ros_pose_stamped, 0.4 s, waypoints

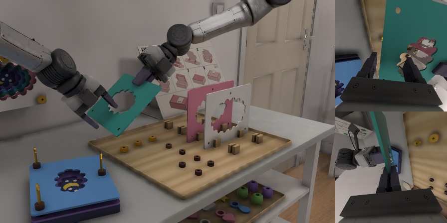R 84 -20 204, 29 71 -64, -24 -60 -76, 4. L 128 84 133, -24 -60 -77, -28 -71 64, 64. Base. Camera -508 675 400, 55 -78 -29, -81 -58 0
right_pose: {position: {x: 0.0838, y: -0.0197, z: 0.2037}, orientation: {x: -0.890, y: 0.172, z: -0.080, w: 0.414}}
right_gripper: {position: 0.0038}
left_pose: {position: {x: 0.1282, y: 0.0845, z: 0.1330}, orientation: {x: 0.923, y: -0.177, z: -0.065, w: 0.336}}
left_gripper: {position: 0.0637}
base: {forward: 0.0000, left: 0.0000, turn_left: 0.000}

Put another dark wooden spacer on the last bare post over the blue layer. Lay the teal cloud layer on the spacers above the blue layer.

right_pose: {position: {x: 0.0834, y: -0.0200, z: 0.2040}, orientation: {x: -0.890, y: 0.171, z: -0.080, w: 0.415}}
right_gripper: {position: 0.0000}
left_pose: {position: {x: 0.1265, y: 0.0783, z: 0.1238}, orientation: {x: 0.923, y: -0.176, z: -0.064, w: 0.335}}
base: {forward: 0.0000, left: -0.0001, turn_left: 0.000}
